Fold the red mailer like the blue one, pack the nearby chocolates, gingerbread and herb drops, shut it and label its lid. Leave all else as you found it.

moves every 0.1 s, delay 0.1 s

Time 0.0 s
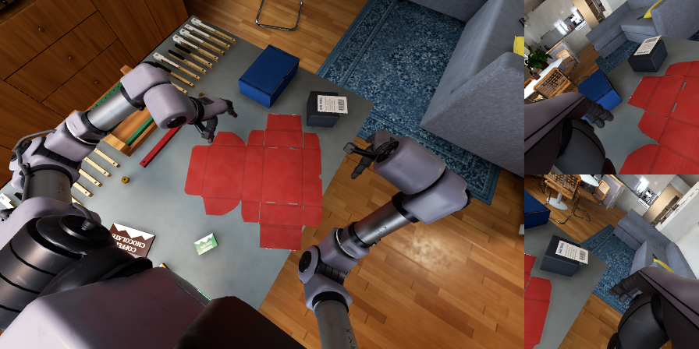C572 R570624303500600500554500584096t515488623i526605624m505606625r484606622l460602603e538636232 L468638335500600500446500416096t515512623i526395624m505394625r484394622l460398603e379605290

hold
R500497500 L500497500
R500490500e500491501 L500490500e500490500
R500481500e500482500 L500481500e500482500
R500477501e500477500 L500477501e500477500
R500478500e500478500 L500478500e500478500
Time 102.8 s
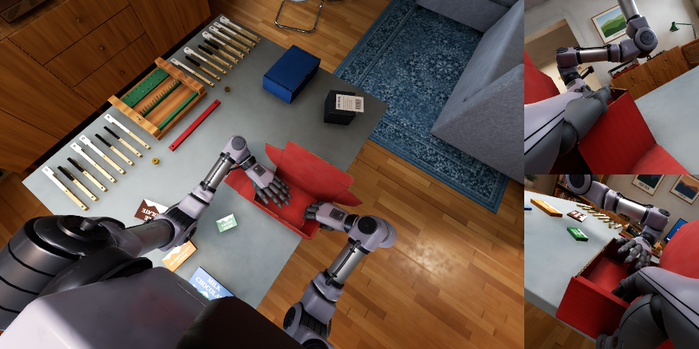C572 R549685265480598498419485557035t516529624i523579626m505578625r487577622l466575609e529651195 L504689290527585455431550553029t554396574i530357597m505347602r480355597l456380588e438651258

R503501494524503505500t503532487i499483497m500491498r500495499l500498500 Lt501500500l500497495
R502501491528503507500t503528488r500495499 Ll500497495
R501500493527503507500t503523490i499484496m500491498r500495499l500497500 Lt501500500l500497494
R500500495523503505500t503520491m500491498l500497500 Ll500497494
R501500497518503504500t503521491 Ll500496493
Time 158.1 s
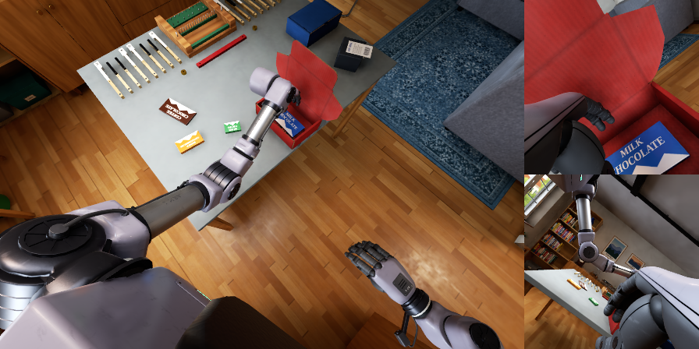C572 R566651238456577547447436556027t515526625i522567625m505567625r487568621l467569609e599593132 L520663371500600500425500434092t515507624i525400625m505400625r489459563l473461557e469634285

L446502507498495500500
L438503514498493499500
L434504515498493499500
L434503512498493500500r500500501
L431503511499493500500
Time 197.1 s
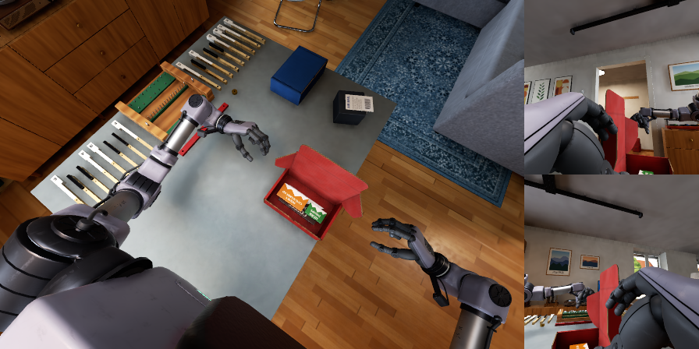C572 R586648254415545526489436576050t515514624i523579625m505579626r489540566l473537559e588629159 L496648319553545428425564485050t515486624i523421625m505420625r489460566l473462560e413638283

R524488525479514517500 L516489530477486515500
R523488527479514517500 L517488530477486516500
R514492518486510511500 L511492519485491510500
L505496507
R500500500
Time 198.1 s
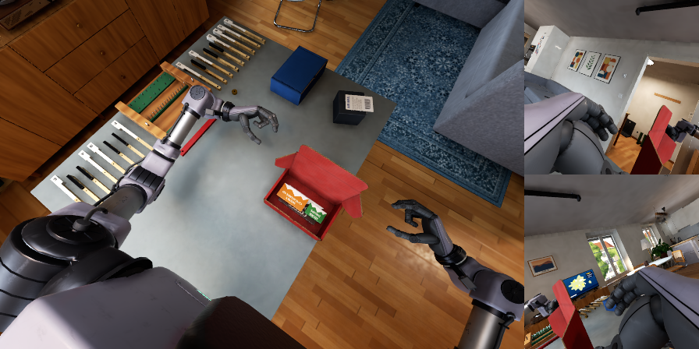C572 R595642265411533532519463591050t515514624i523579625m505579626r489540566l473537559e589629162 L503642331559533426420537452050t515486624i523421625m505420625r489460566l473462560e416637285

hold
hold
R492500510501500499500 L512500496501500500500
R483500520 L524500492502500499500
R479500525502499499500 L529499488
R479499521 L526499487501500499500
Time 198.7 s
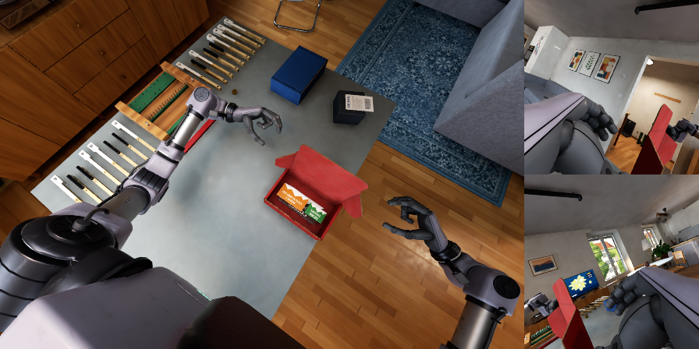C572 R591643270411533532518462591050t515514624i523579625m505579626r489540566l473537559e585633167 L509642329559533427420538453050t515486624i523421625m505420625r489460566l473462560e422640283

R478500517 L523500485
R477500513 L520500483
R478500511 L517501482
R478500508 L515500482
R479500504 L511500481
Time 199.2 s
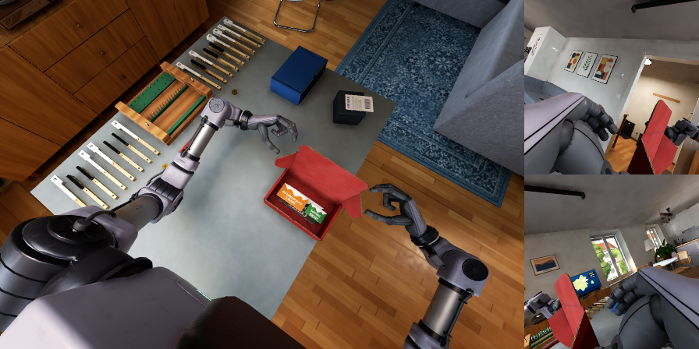C572 R579642278411533531517461591050t515514624i523579625m505579626r489540566l473537559e577640171 L520642321559533427421539453050t515486624i523421625m505420625r489460566l473462560e430645277

R480500501 L507500480
R482501500 L505501481
R483500501 L506500483
R485500502501500500500 L507500487500500499500
R487500502502500499500t501501500 L506500489501500499500
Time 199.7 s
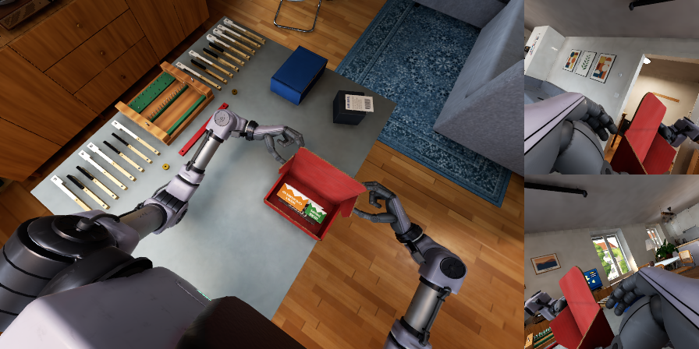C572 R570643278411534531517461591051t514514624i523579625m505579626r489540566l473537559e570643170 L524642312559533427421539453051t514486624i523421625m505420625r489460566l473462560e432648269

R489501499504500498500 L502501489503500497500
R490502494507500496500 L497502488506500494500
R488505487512499493500t502501500 L492505484510501490500t501499500
R486508482517498491500t502501500 L488508481514502487500
R485510481519497490500 L487510480516503485500t502500500
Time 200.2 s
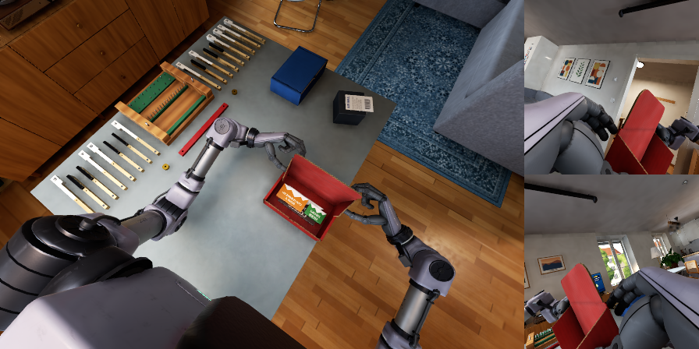C572 R564644275413536535513448585050t515514624i523579625m505579626r489540566l473537559e568643165 L523644306562535430425552459050t515486624i523421625m505420625r489460566l473462560e428649264

R486510482518497491500 L487511481516503485500
R488511485518496491500 L488512483514503486500
R489513486517496491500 L489513485513504487500
R489515486517496490500i500499500 L490515486514504487500
R489517486517496490500t499500500 L490517486515504487500t500501500
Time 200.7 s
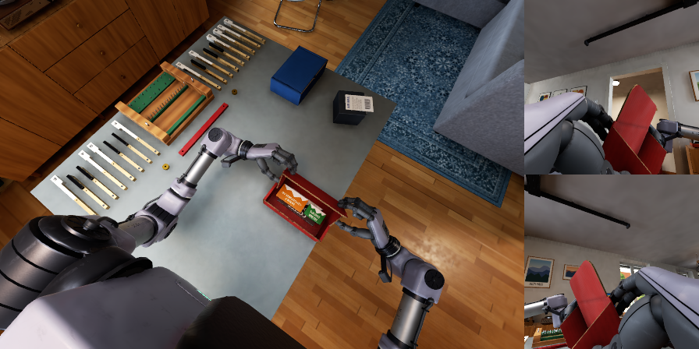C572 R558650267417537542497423564050t516515624i524580625m505579626r489540566l473537559e565643161 L517650297567537436439577481050t516485624i523420625m505420625r489460566l473462560e423649260

R491519487517495490500i500498500 L491519487515505487500t499501500
R492520488516494487500 L491519488517506488500
R495516490512494480500t499500500 L492515492523506495500t499500500
R497512491508494472500i500498500 L492511494529506501500
R498511492506495469500t498500500 L493511495532505504500t498500501
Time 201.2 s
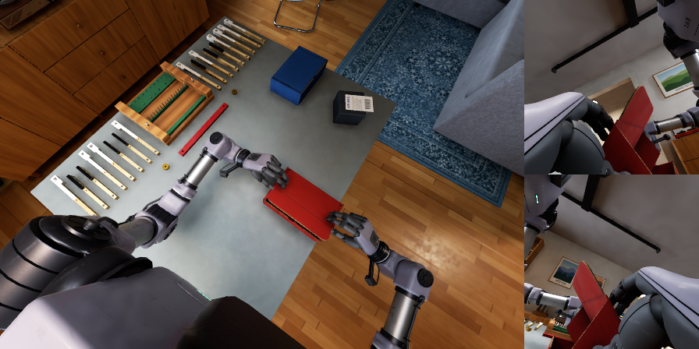C572 R555659261424547546471413540051t516514624i524581625m505579626r489540566l473537559e564644161 L513659292568547444452587514051t516486624i523420625m505420625r489460566l473462560e423649260

R498513492507496470500i500497500 L494514495531504503500i500501500
R497516492508497476500t500499500 L494516494525503500500t500499500
R497515494508498482500t501500500i500496500 L495515495519502498500i500502500
R498509497505499490500 L498509497510501499500
L499504498504500500500t501501500i500502500
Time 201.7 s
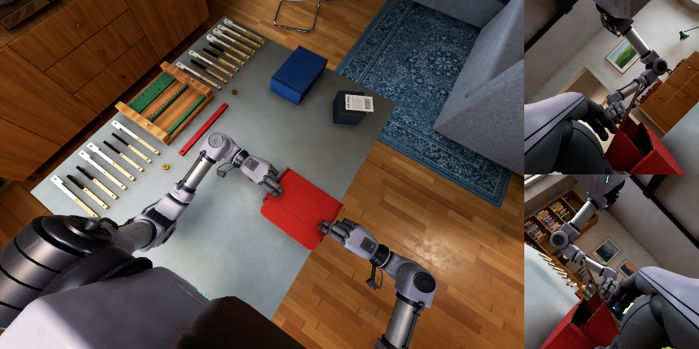C572 R554666258447569550434430527050t515514624i523580625m505579626r489540566l473537559e563644158 L509666290565568467453570553050t515485624i524420625m505421625r489460566l473462560e423650256

Lt500501500i500502500
R500500500 Li500502500
hold
R501500500 L500500501
R503499500 L500499503
R510495501 L498495511
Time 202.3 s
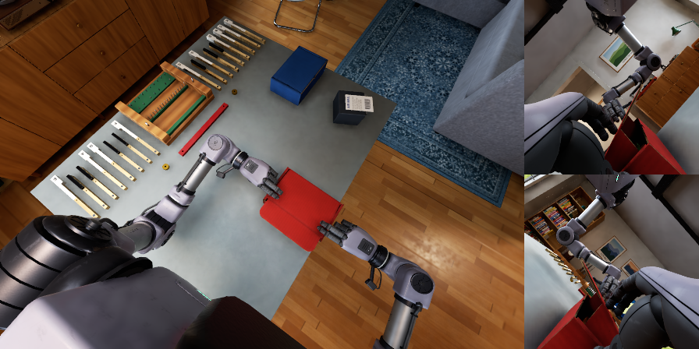C572 R554667257448569550433430527050t515514624i523579626m505579626r489540566l473537559e563643158 L509667290565569468452570554050t515486624i523421626m505420625r489460566l473462560e423650256

R519491500 L494491519
R528488493 L484489525i500500499
R536487483i500501500 L473488529i500499500
R542485474 L463488532
R545485471 L458487534
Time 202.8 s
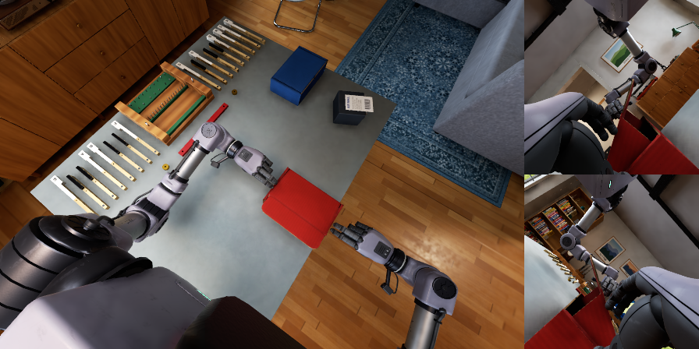C572 R567661253448569550433430527049t515514624i523578625m505579626r489540566l473537559e579633152 L501662301565569468452570554050t515486624i523421625m505420625r489460566l473462560e411643270

R535490481499500500500i500501500 L468485525
R521496495498500501500 L482483513498499501500
R513504515494500502500 L495481504494497503500
R512509531490500504500 L501478500490494506500
R512515551484500505500 L504475497486490510500
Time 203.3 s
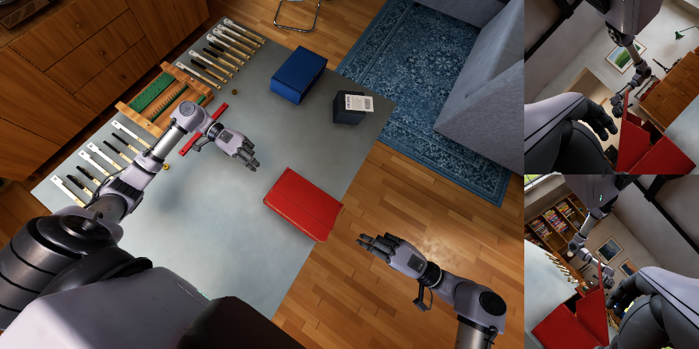C572 R582659250447571546435431531050t515515624i523579625m505579626r489540566l473537559e585631158 L490653310564569466449571549050t515486624i523421625m505421625r489460566l473462560e400635277

R511520564480500506500 L506472495482487514500
R506523574479501506500 L509470492478485516500
R501524576479501506500 L513469489475483518500
R497516552485500504500 L518467484472481520500
R498506521 L521466481471480520500
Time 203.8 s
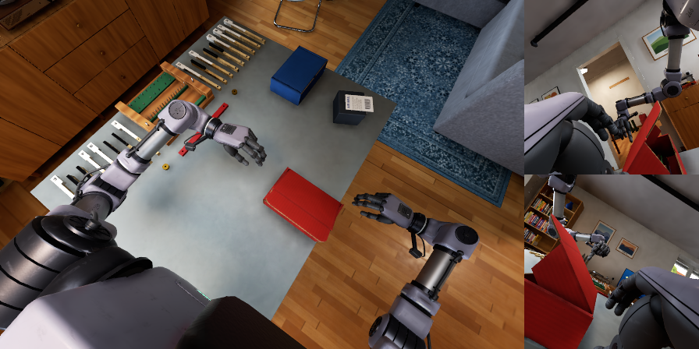C572 R584670283438575521443438553050t515515624i523579625m505579626r489540566l473537559e577636205 L494638305554571455423563507050t515486624i523421625m505421625r489460566l473462560e392630276

L517476483479485514500
R501501498 L508489491490493506500
hold
hold
hold
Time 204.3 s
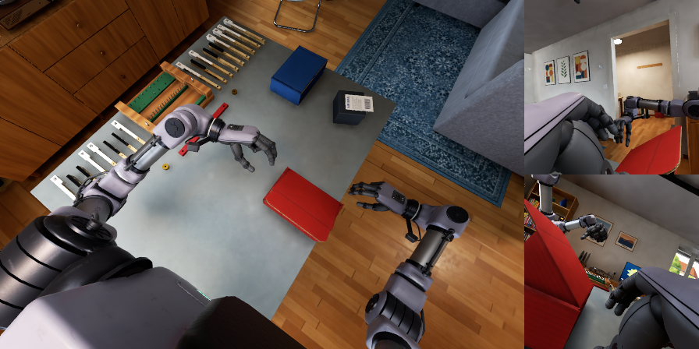C572 R584670285438576519442439555050t515515624i523579625m505579626r489540566l473537559e577636206 L500630300551568447414548480050t515486624i523421625m505421625r489460566l473462560e393632274

hold
L500501500
L501501500
L501501499
R501500500
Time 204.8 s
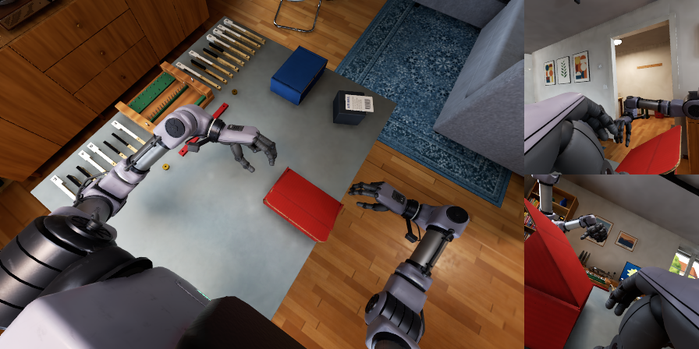C572 R584671285438576519442439555050t515515624i523579625m505579626r489540566l473537559e577636206 L500630300551568447415548480050t515486624i523421625m505421625r489460566l473462560e393632274

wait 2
Li500499500
Lt500505501i501494501m500497501r500501503
Lt500513501i501487501m500489501r501501519l501503510
Lt501517500i502479499m500481500r499480546l499494534
Lt500518498i502481498m500483500r496445550l494465547
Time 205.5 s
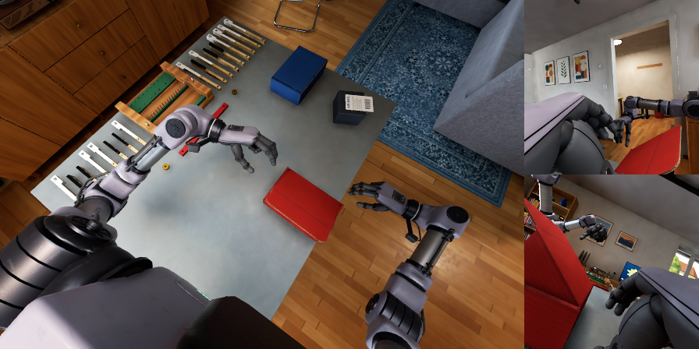C572 R584671285438576519442439555050t515515624i523579625m505579626r489540566l473537559e577636206 L500630300551568447415548480068t515495626i524410627m505413626r489462580l474465567e393632274

Lt500512498m500485499r495441532l488439531
Lt500509498m500491499r496458508
Lr498482499l494473496
Lr499491498l498489496
Ll499494497
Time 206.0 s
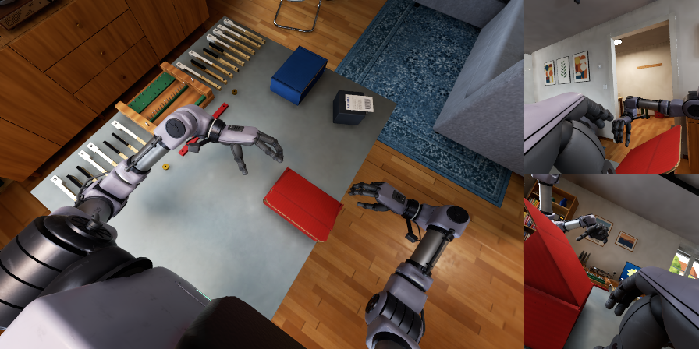C572 R584671285438576519442439555050t515515624i523579625m505579626r489540566l473537559e577636206 L500630300551568447415548480096t515512623i526395624m505394625r484398623l462404606e393632274

R498501501 L502500499l499496498
R484506509 L517500487
R467512519500501500500 L534500473500501500500
R456515525 L542499466
R454514525 L534499470500501500500
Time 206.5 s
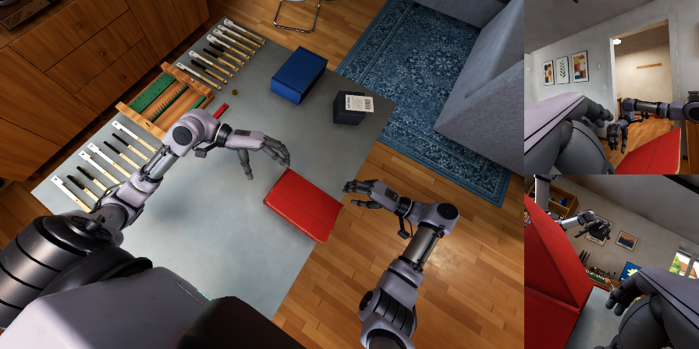C572 R575674290438576520443439555050t515515624i523579625m505579626r489540566l473537559e569639209 L509630293550568446415548480096t515512623i526395624m505394625r484394621l460397603e417647261

R453513525500501500500 L527501473
R456512522 L527505472
R463509517 L524513470
R468506513 L508527471
R471504509 L491539475
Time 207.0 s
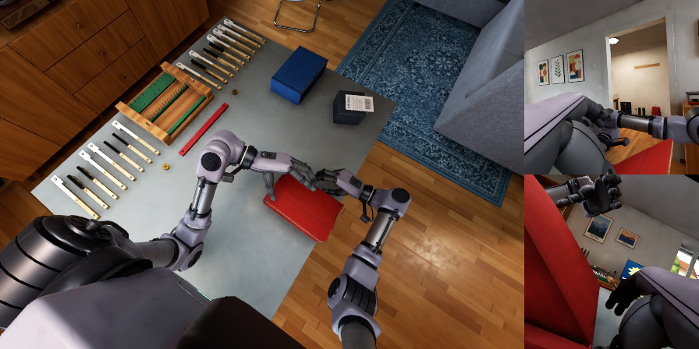C572 R553680301438576520443439556050t515515624i523579625m505579626r489540566l473537559e553643215 L523634278550567446415548481096t515512623i526395624m505394625r484394621l460397603e448652234

R474503506 L484547479
R484501503 L488547484
R494500501 L492547489
L494543493501500500500
L496535495503500498500
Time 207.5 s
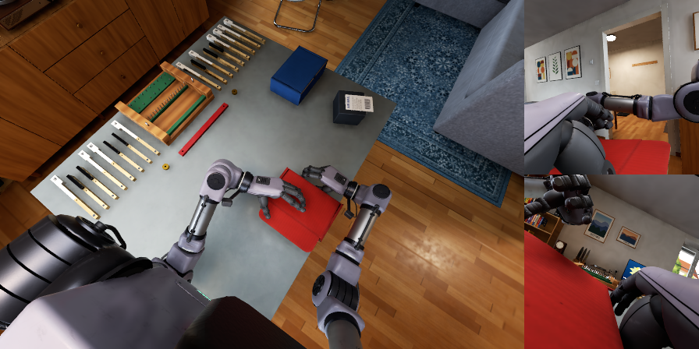C572 R545681303439576520443440556050t515514624i523579625m505579626r489540566l473537559e547644216 L517658270550568446414548481096t515512623i526395624m505394625r484394621l460397603e436650221

L498525498505500497500
L500519500506500496500
L502516501505500496500t498502499
L504515503t496502499
L505513505t495502499
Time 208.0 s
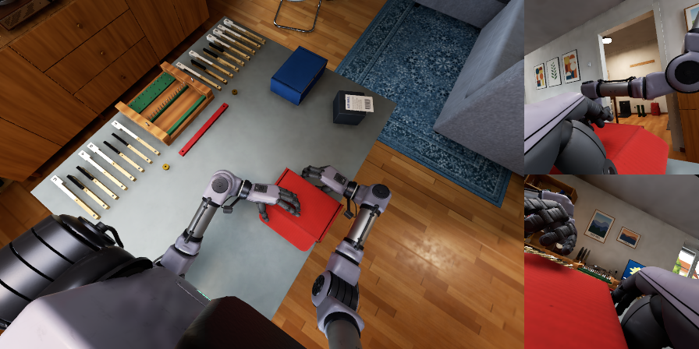C572 R544681303438576520443439556050t515515624i523579625m505579626r489540566l473537559e548644216 L517669269553569451417553485096t519511623i526395624m505394625r484394621l460397603e434650221

Rt501499500 L504509505t494502499
L501501502501500499500
L498490497t493501499
L497477495500500500500
L498462498498500501500t494499499
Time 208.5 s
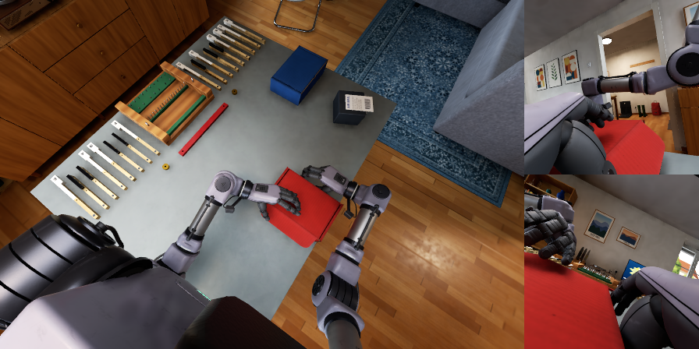C572 R545681303438576520443439556050t514514624i523579625m505579626r489540566l473537559e548644216 L517669270553569451417554485096t516513622i526395624m505394625r484394621l460397603e434650220

Rt501500501 L501455501496500503500
L502460502495500503500t499497501
L497472495498500501500t502499501
Rt501501500 L485486481505500495500t504499501
L479496472510500492500
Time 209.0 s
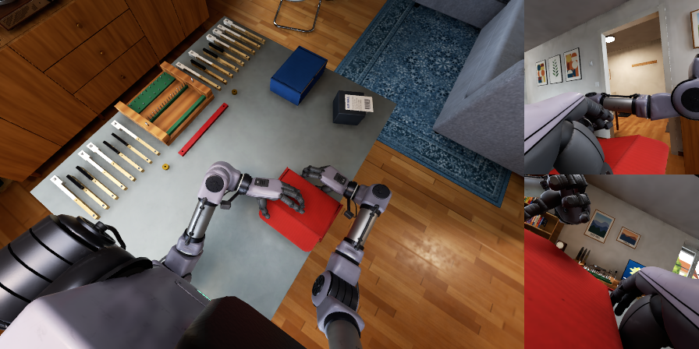C572 R545681303438576520443439556051t515514625i523579625m505579626r489540566l473537559e547644216 L516651268551569449415550483096t512511623i526395624m505394625r484394621l460397603e436649218

L485501480507501494500
Lt501502500
L501500501
L500500500500500500500t500501500
hold
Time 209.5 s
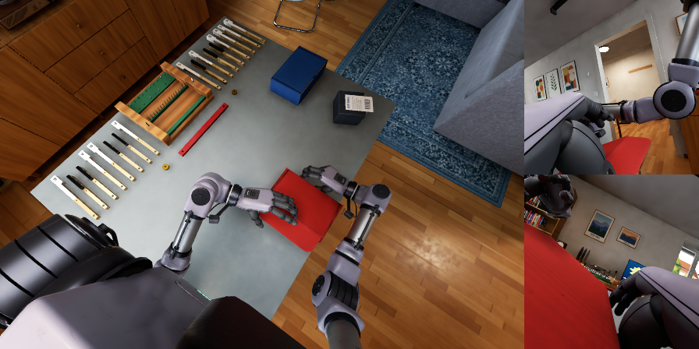C572 R545681303438576520443439556050t515515625i523579625m505579626r489540566l473537559e548644216 L512651262556569454419557488096t515513623i526395624m505394625r484394621l460397603e431647212

L500506500504500498500
L501514500509500494500
L503515501509500493500
L505508505
L508502510
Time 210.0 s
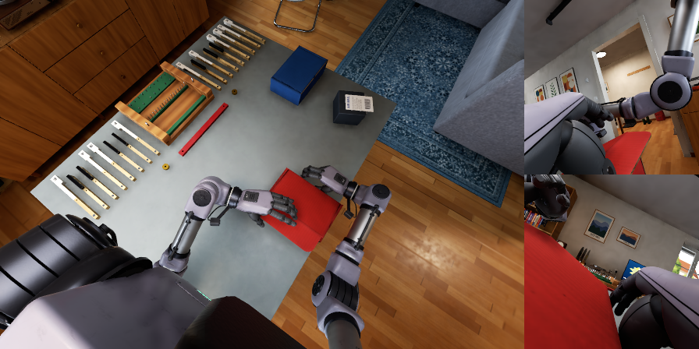C572 R544681303438576520443439556050t515515625i523579625m505579626r489540566l473537559e548644216 L513656262561569461423564494096t515512623i526395624m505394625r484394621l460397603e429647212

Rt500500499 L509501512
L509503512
L509505512t496497501
L510505512t495496501
L511503513t494495501
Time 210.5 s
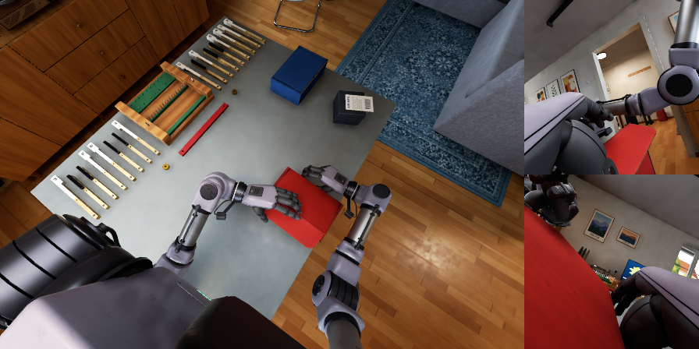C572 R545680303439576520443439556050t515514624i523579625m505579626r489540566l473537559e548644216 L516657267561569461423564493096t519516622i526395624m505394625r484394621l460397603e432649216

Ri500501500 L511501513t493495501
L511500514t493492502m500501500r500501500l500501500
L510500514t497490502i500503501m500505500r500504500l501503502
Rt501500501 L509500513501501499500t499490501i499507501m500508500r501508500l501505503
L506502512503502499500t500492501i500503501m500510500r501510500l502507504
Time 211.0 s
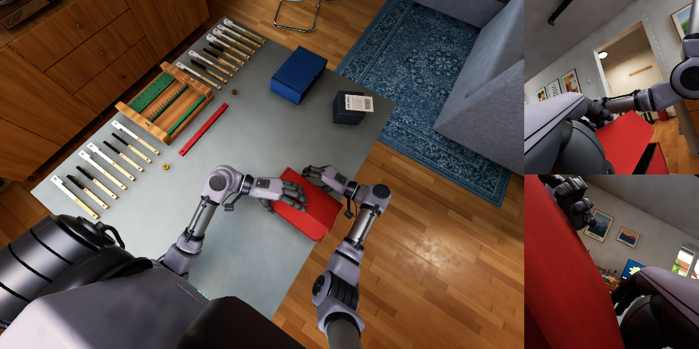C572 R545681303439576520444439556050t515514624i523579625m505579626r489540566l473537559e548644216 L521658274561569461423564493096t515510623i526395625m505396625r484395622l460399604e436651223

L504504511505502499500t499492501i500499500m500506501r501505500l502507503
L501505508506503500500t498498500m500506500r500505500
L500504504506503500500t498490501i499508502m500502500
L499504500507504501500t498476501i499516503m500507500r500502500
L498506497507504502500t499463498i498521503m500510500
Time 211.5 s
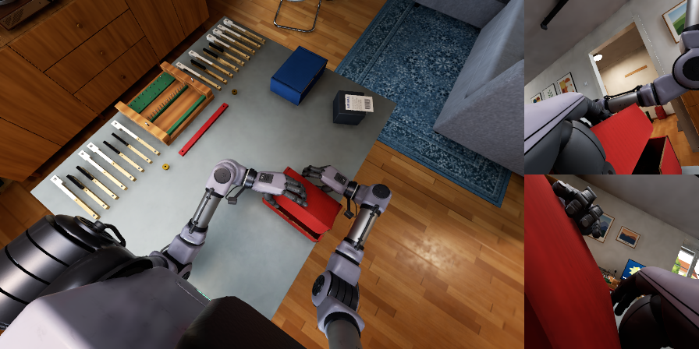C572 R545681303439576520443440556050t515514625i523579625m505579626r489540566l473537559e548644216 L523659278561571465424565502085t518501624i526397625m505405625r485406621l463411609e438652228

L497507495507504502500t499464497i499520503
L497506495506504502500t499476494i499514499m500509499r500501500l499497499
L496505496505504502500i499514496m500511499r500505500l500501500
L495505496504503502500t498495497i499512496r501508500l501504501
Rt499500500 L494505497504503502500t498496499i499512498m500506500r501510500l502508501
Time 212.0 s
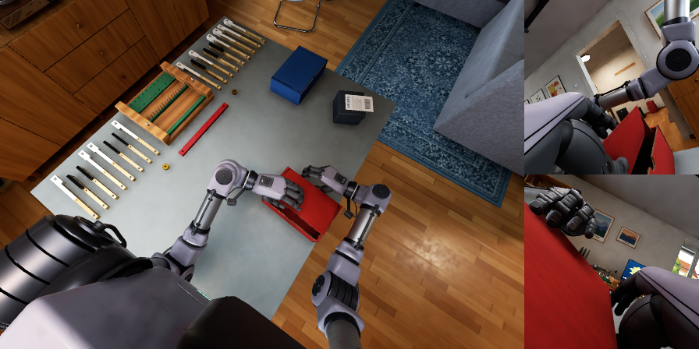C572 R545681303439576520443440556050t516514625i523579625m505579626r489540566l473537559e547644216 L521662276557576469423562513037t518470622i524416626m505420624r485410621l463411609e439651226

L493504497t498492498i499510499m500507500r501509500
L494504496502502501500t499495499i500504500m500503500r500501500l500501500
L494504493501501501500t500499499i500498500m500499499r499494500l499497500
L495505490499501502500i500496500m500498499r499492500l499495500
L495506488498501502500t500499500m500498500l499496499
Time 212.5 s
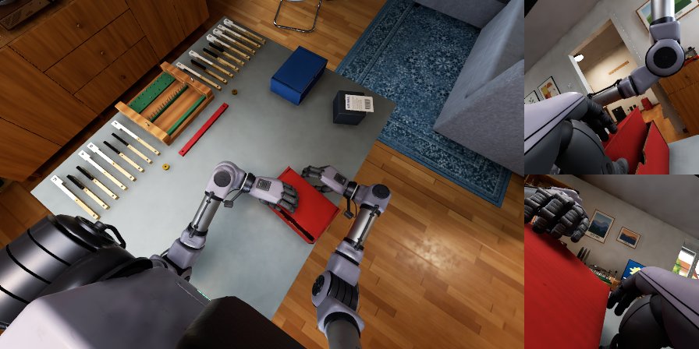C572 R544681303438576520443439556050t515514625i523580625m505579626r489540566l473537559e548644216 L518664274555578470422561516039t519473623i524418626m505420624r486414622l464415610e437651224

L497508490498501502500t499500500i500498500m500499500r500497500l499497499
L498509494499500501500t500502500i500498500m500498500r500497500l499497499
L499512497t500507500i501494500m500495500r499494500l499495498
L499515498t498516502i501493500m500491501r499493500l499494498
L499519498t498516502m500491501r500496500l499497499
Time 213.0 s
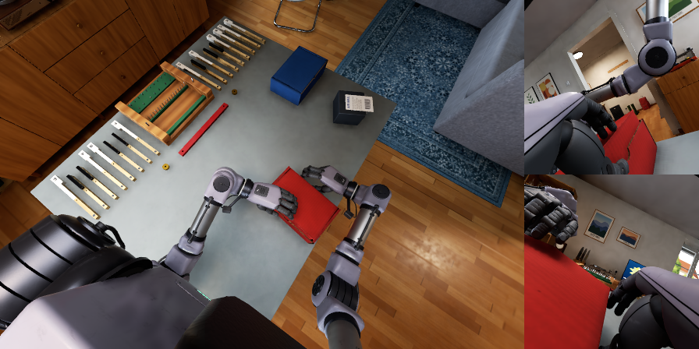C572 R544681303438576520443439556050t515514625i523580625m505579626r489540566l473537559e548644216 L517669270553578468421560515049t518477623i524412626m505414624r485406622l463408608e436650221

L499521498t498512501i500499500r500499500l500500501
L499518499t499506500r500502500
Lt499503500i500502500r500503500l500502501
Lt499502500i500502500m500502501r500503500l500501500
Li500502500m500503501l500501500
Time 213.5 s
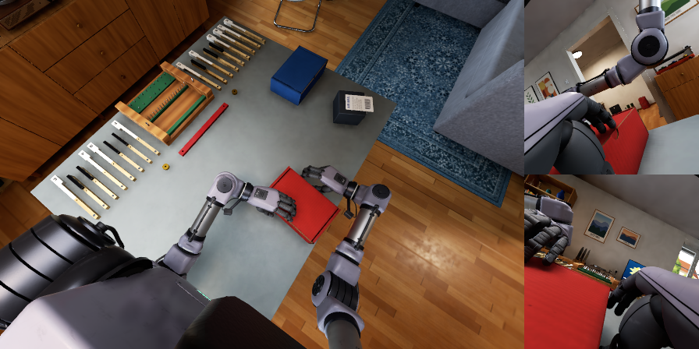C572 R544681303438576520443439556050t515514625i523580625m505579626r489540566l473537559e548644216 L516676270553578468421560515069t516492624i524410626m505406625r485405622l463408608e435650221

Li500502500m500504501r500502500l500502501
R507498501 L497496499i500502500r500502500l501503501
R517494503m500499500 L493488497i500502500m500505500r500501500
R525491500t500504500i500496500m500495500 L489481499
R527489494t500507500i499493500m500492500 L487480504r500501500l500501500
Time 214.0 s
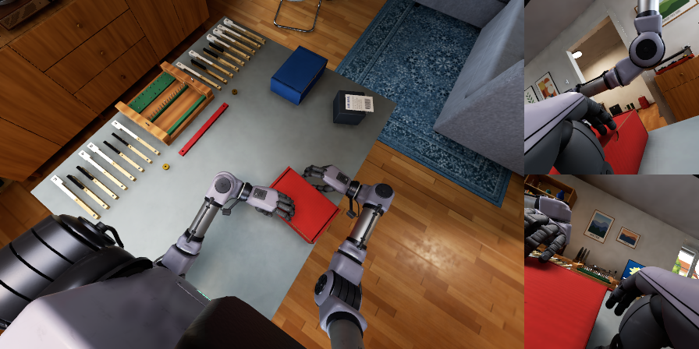C572 R549679304438576520443439556050t515515625i523579625m505579626r489540566l473537559e552642217 L514673269553578468421560515066t515493624i524413626m505411626r485407621l463412609e432650220

R527487487501501500500t500510500i499490500m500490500 L481481511m500501500r500502500
R528485480503502500500t500505500i500495500m500494500 L474481518m500502500r500503500
R530483472506504501500t500505500i500495500m500495500 L466480525r500503500
R533481467509506502500t500502499i500499500m500498499 L459480531r500503500
R536479460512508503500t501510498i500495499m500494498r500500499l500501499 L459482532r500503500
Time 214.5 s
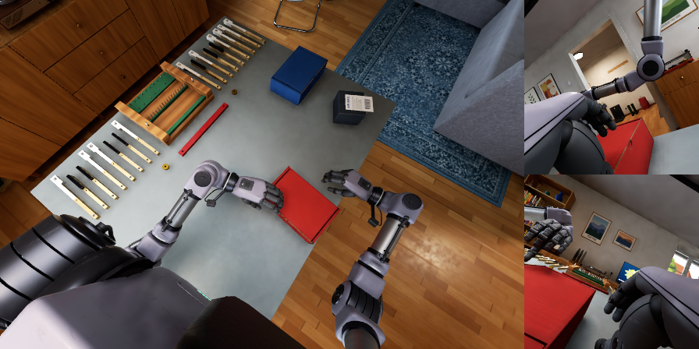C572 R564671294439575527446436554029t515524625i522569625m505567626r489540566l473537559e563644203 L502663277553579468421559516065t515493624i524413626m505413626r485411621l464413609e403645240

R539476453514510503500t500502500i500498500m500499500r500500501l500500501 L463486531
R540474445516512504500t500504500i500498500m500498500r500500501l500500501 L477492520
R542472438518513504500t501509498i500494499m500496499r500500498l500500498 L490497509
R533478451514510503500t500499500i500499500m500501500r500500499l500501500
R517489477507505502500r500500501l500500501
